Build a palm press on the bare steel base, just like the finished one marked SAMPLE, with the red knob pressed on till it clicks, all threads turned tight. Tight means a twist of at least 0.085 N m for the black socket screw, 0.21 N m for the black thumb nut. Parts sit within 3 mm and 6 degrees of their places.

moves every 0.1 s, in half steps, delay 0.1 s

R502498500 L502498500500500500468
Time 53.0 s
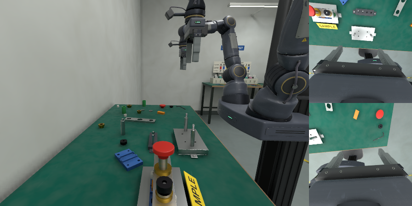C513 R549503504500600500502500600110e623430528 L538495395500600500502500600110e613429374

L495508497500504500500
L482524489500510500500
L466544482500516500500
L451562474500522500500
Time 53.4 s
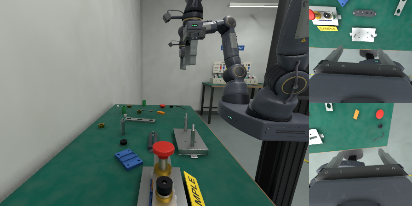C513 R549503504500600500502500600110e622430528 L534500393500600500509500600093e609430374

L444572469500526500500
L441578466500528502500
L441576468500528502500
L440576468500528502500
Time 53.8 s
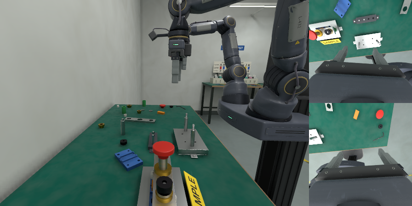C513 R549503504500600500503500600110e623430528 L521516386501600500529500596078e595435375

L440574468500528502500
L440576468498528502500
L440576468498528502500
L441574468500528502500
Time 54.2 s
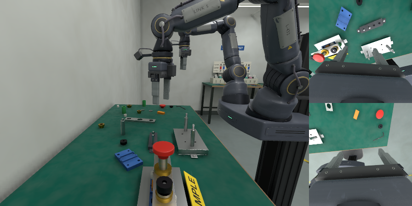C513 R549503504500600500503500600110e623430528 L509531380500600500546500589078e584442374

L441576468500528500500
L440576470500528500500
L440574470500528502500
L440574468500528502500
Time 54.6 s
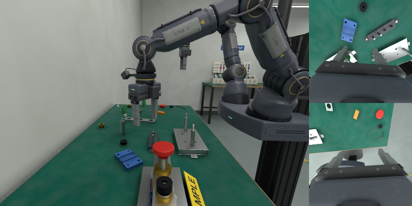C513 R549503504500600500503500600110e623430528 L496547374501600500563499578078e569456372

L442576470498528502500
L448578473498526502500
L464568480500518502500
L482554489500508502500
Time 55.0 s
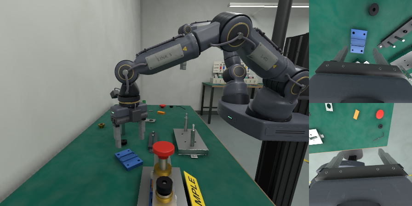C513 R549503504500600500503500600110e623430528 L484564367501600500577499564078e558474370

L493532497
hold
hold
hold
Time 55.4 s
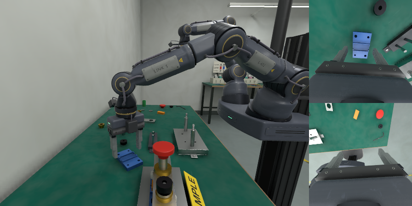C513 R549503504500600500502500600110e623430528 L482570367500600500578500562078e555481370

hold
hold
L502496502
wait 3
L505516503
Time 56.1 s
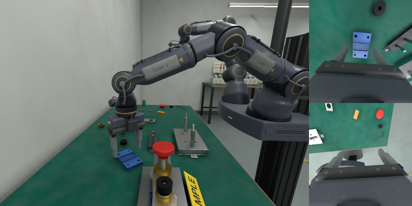C513 R549503504500600500503500600110e623430528 L482569367500600500578500562078e555480370

L505532503
L504536501
L502530500
L502518502500502500500
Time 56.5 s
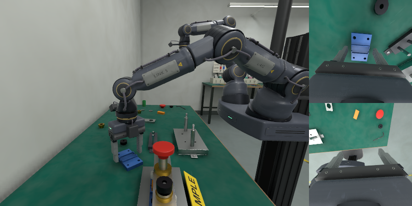C513 R549503504500600500503500600110e623430528 L483575367500600500578500562078e554483370

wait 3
L502498500500500500460
L502498500500500500460
L502498500500500500460
hold
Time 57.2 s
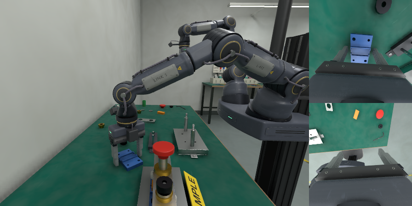C513 R549503504500600500502500600110e623430528 L483577367500600500579500562078e553485370

hold
L502498502500500500460
L502498502500500500490
L502498502500500500490
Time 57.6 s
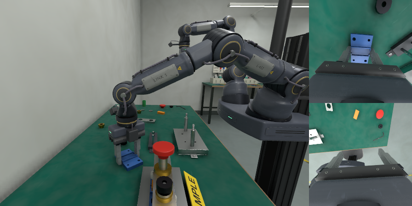C513 R549503504500600500502500600110e623430528 L483577367500600500579500562058e553485370

L502498502500500500490
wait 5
L504476501
L509452505500502500500
L527432516498510500500
L550430528500516500500
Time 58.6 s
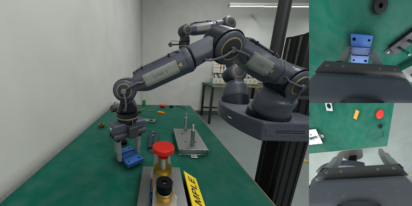C513 R549503504500600500503500600110e623430528 L483573367500600500579500561058e555481370

L570428538500522500500
L579434545500526500500
L586442548500528500500
L588450547500530500500
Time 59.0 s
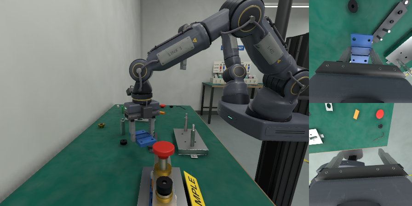C513 R549503504500600500502500600110e623430528 L496559375500600500587500549058e565462370

L588454549502530498500
L588454551502530498500
L590454551500530500500
L590460551500530500500
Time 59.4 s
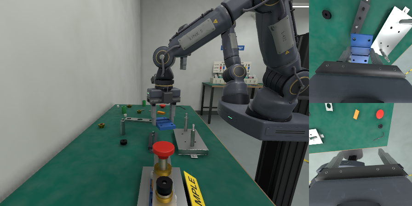C513 R549503504500600500503500600110e623430528 L515549385500600500596500528058e579447370

L593476553500530498500
L591500553500530498500
L574530542500524500500
L552556529502518500500
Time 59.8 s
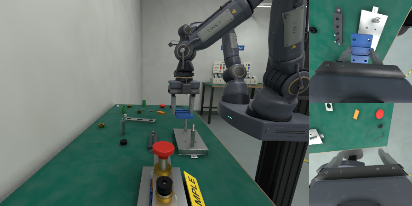C513 R549503504500600500503500600110e622430528 L534545396500600500600500507058e591439371

L527574516
L511582504
L504572499500500500500
L502550500
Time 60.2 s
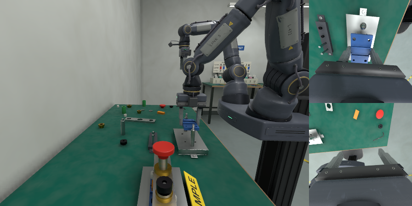C513 R549503504500600500503500600110e622430528 L541562400500600500600500499058e582444372

L502526502
L502506500
hold
hold
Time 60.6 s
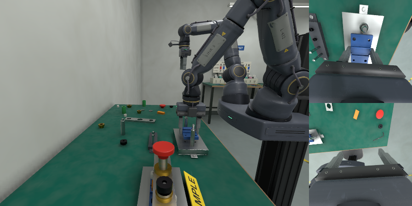C513 R549503504500600500502500600110e623430528 L541567400500600500600500499058e579446373

hold
L502502502
L502506502
L502508502
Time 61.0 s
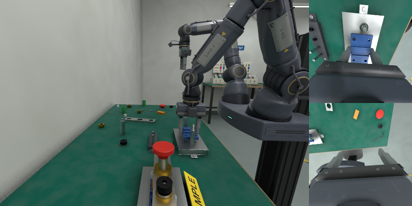C513 R549503504500600500502500600110e623430528 L541568400500600500600500499058e579446373

L502506500
L502506500
L502508500
L502508502
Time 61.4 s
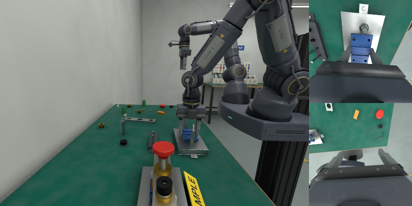C513 R549503504500600500503500600110e623430528 L541570400500600500600500499058e578447373

L500506500
L502504500
L502500500
hold
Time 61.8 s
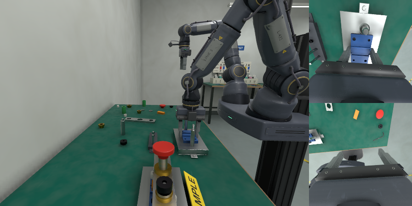C513 R549503504500600500503500600110e623430528 L541571400500600500600500499058e576448374

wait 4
L502500500
hold
hold
L502498500
hold
hold
hold
L502498500500500500511
hold
hold
hold
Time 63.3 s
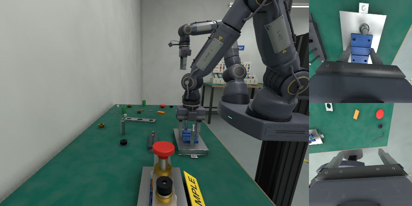C513 R549503504500600500502500600110e623430528 L541571400500600500600500499066e576448374

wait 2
L500492500
L502474500
L496456499500498500500
L479446494500492500500
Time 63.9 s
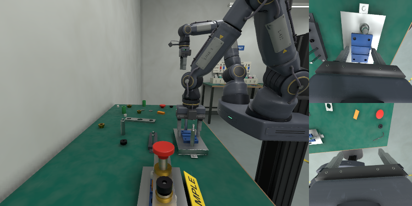C513 R549503504500600500502500600110e623430528 L541568400500600500600500499069e580445373

L453450486500484502500
L427464476500474500500
L410476471500470500500
L401482471500468500500
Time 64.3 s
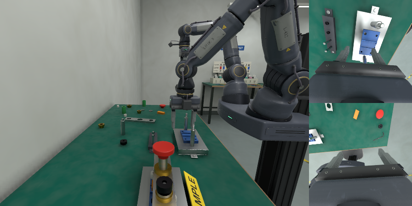C513 R549503504500600500502500600110e622430528 L532559397500600500599500510069e581445372

L401482469500466500500
L403486470500466500500
L421498475498472502500
L451518484498484502500
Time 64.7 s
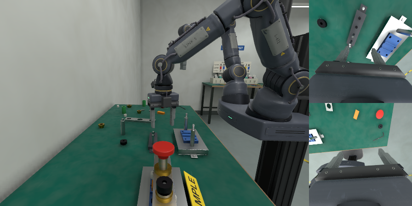C513 R549503504500600500503500600110e623430528 L510556391501600500594499534069e572452373

L481528493500494502500
L495520497
hold
hold
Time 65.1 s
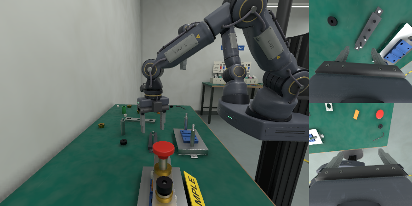C513 R549503504500600500502500600110e623430528 L503560389500600500591500541069e567458374

L504514501
L504530501
L504536501
L502530500
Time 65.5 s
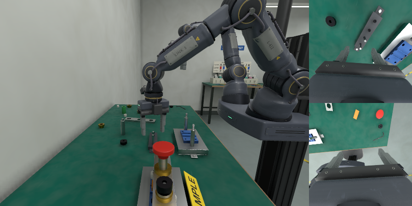C513 R549503504500600500503500600110e623430528 L504564389500600500591500541069e566459374

L502518500
hold
hold
hold
hold
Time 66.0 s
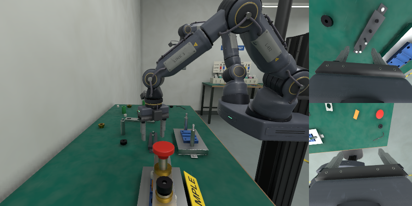C513 R549503504500600500503500600110e623430528 L503568389500600500591500541069e564461374

L502498502500500500460
L502498502500500500460
L502498500500500500460
L502498500500500500460
L502498500500500500460
L502498500500500500463
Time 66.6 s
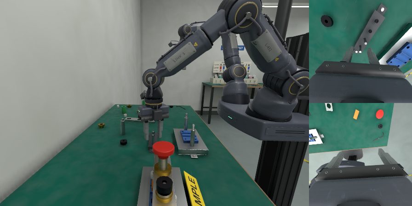C513 R549503504500600500503500600110e623430528 L504568389500600500591500541037e564461374

hold
hold
hold
hold
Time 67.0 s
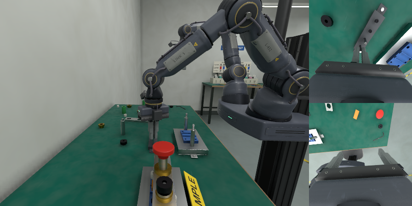C513 R549503504500600500502500600110e623430528 L504568389500600500591500541007e564461374

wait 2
L502480502
L505460503
L522450512500506500500
L543450525500514500500
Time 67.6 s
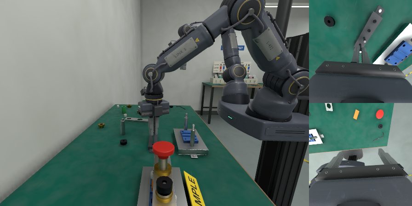C513 R549503504500600500503500600110e623430528 L504562389500600500591500541007e566459374

L564460539500520500500
L577474547500524500500
L584482550500526500500
L587482554500528498500
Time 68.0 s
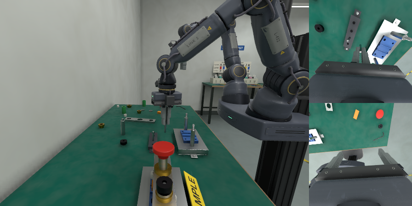C513 R549503504500600500503500600110e623430528 L518555398499600500597501526007e574449374

L584488550500526498500
L577496547500524500500
L552514531500516500500
L523528514
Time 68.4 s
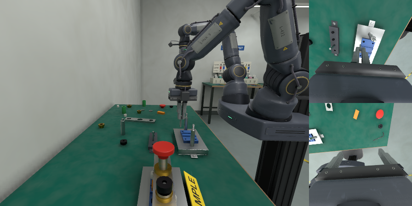C513 R549503504500600500502500600110e622430528 L535554408499600500600501508007e583442376

L507524503
R502500500
hold
hold
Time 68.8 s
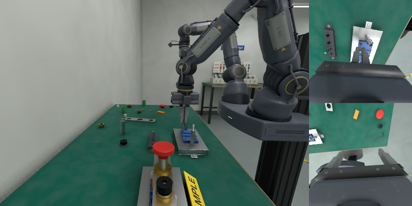C513 R549503504500600500502500600110e622430528 L536558409500600500600500507007e581443377

L502500500
L502504502
L502508502
L502508500
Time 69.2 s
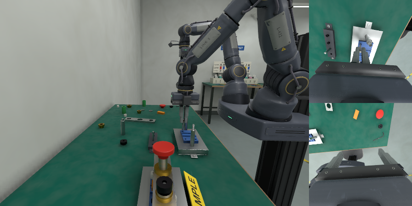C513 R549503504500600500503500600110e623430528 L536558409500600500600500507007e581443377

L504510499
L502510500
L502510500
L500510500
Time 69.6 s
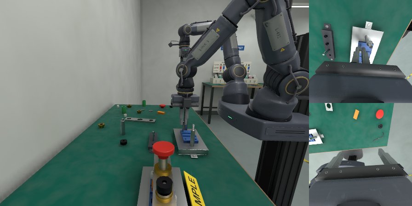C513 R549503504500600500503500600110e623430528 L536561409500600500600500507007e579444378

L502510500
L502508500
L502508500
L502510500
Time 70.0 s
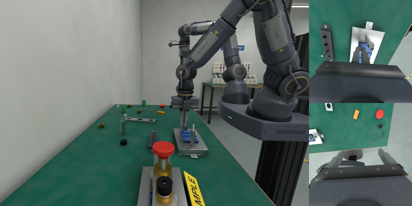C513 R549503504500600500502500600110e623430528 L536563409500600500600500507007e578445378

L502510500
L502510500
L502510500
L502510500
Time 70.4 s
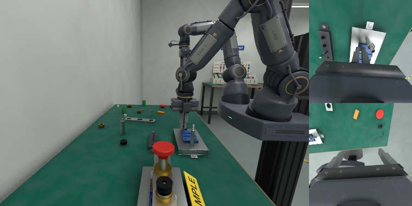C513 R549503504500600500503500600110e623430528 L536566409500600500600500507007e576446379

L502510500
L502510500
L502508500
L502504500
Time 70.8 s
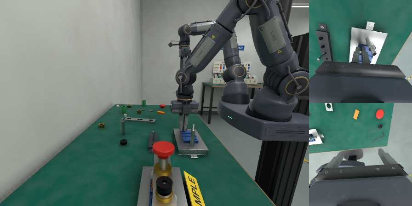C513 R549503504500600500503500600110e623430528 L536568409500600500600500507007e575447379

L502498500
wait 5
L502500500500500500515
hold
hold
hold
hold
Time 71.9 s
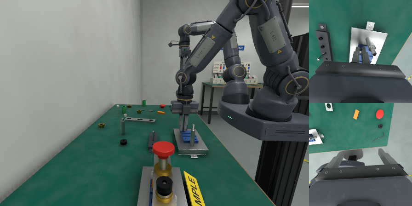C513 R549503504500600500503500600110e623430528 L536568409500600500600500507009e574447379

L502498500
L502494500
L502478500
L498462498
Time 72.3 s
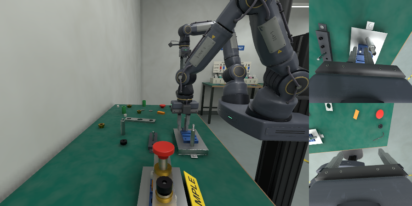C513 R549503504500600500503500600110e623430528 L536567409500600500600500507022e575447379

L485450495500496500500
L465450488500490500500
L439464476500484500500
L421482469500480500500
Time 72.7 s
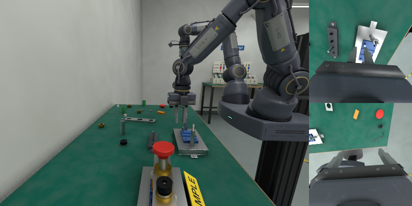C513 R549503504500600500502500600110e623430528 L531557407500600500599500512022e579444377

L412490463500476500500
L413492465500476500500
L414498464500476500500
L424506471500480502500
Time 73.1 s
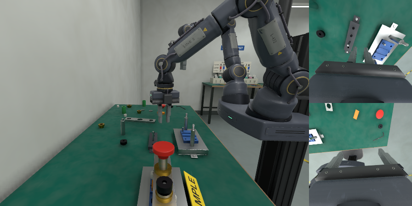C513 R549503504500600500503500600110e623430528 L510555399501600500595499530022e570452377

L452520480500488502500
L480528491
L498520498
hold
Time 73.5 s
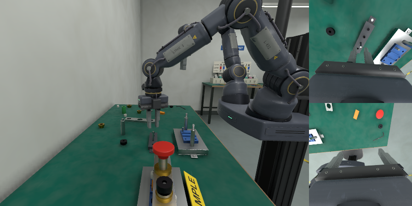C513 R549503504500600500502500600110e623430528 L503560396500600500593499536022e566457377

L502498500
hold
L502498500500498500500
hold
L502508502
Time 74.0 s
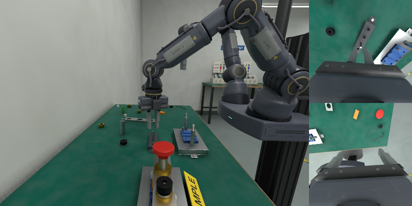C513 R549503504500600500502500600110e623430528 L503560396500600500593500536022e566458377

L504524501
L504534501
L502534500
L502524500
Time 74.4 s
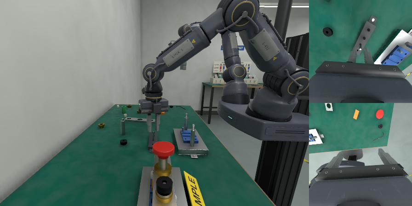C513 R549503504500600500503500600110e623430528 L503564397500600500593500536022e564459377

hold
hold
hold
L502498500500500500478
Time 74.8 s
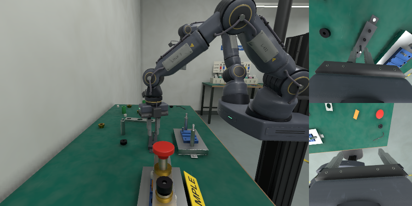C513 R549503504500600500503500600110e623430528 L503568397500600500593500536022e563461377

hold
hold
hold
hold
hold
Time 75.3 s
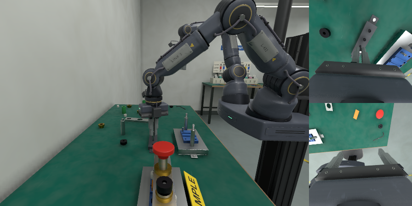C513 R549503504500600500503500600110e623430528 L503568396500600500593500536007e563461377

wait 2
L502478500
L508456499
L530444497500506502500
L560448493500512500500
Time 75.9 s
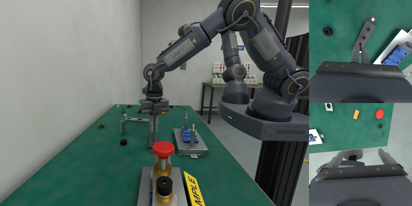C513 R549503504500600500503500600110e623430528 L506561396500600500594500535007e567456376

L586458491500516500500
L600472488500518500500
L607478487500520498500
L609482487500520498500
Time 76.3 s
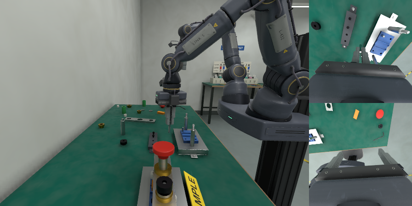C513 R549503504500600500502500600110e623430528 L523554394499600500597501524007e578447373

L609490487500520498500
L597500487500518500500
L568518492500512500500
L534532496500506498500
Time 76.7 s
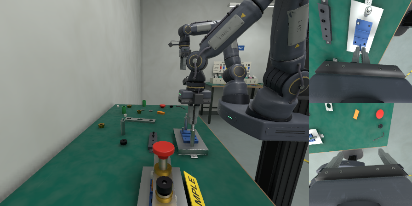C513 R549503504500600500502500600110e623430528 L544553391499600500599501511007e593438369

L510526498
hold
hold
hold
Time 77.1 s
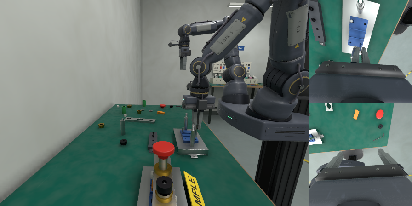C513 R549503504500600500503500600110e623430528 L546558391500600500600500509007e592439369

hold
L502504502
L502508502
L502510500
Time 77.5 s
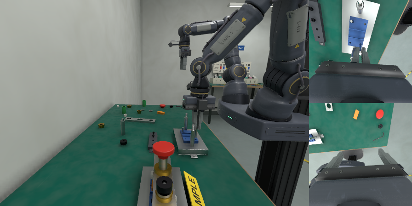C513 R549503504500600500502500600110e623430528 L546558391500600500600500509007e591439369

L502508500
L502508500
L502508500
L500510500
